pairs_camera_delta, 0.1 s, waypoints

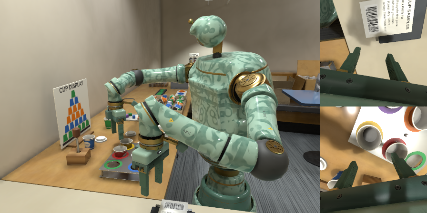R -193 123 1034, 0 96 27, 52 22 -82, 75. L -23 218 637, 0 96 28, -53 23 -82, 57. Base. Camera 518, -1 -96 -28

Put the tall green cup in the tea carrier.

R: position x=-43 y=-30 z=+116 rotation rx=+0.6 ry=+0.0 rz=+0.3 grip=+3 | L: position x=+0 y=-1 z=+0 rotation rx=+0.4 ry=+0.0 rz=+0.1 | base forward=+1 left=+0 turn_left=+0.0
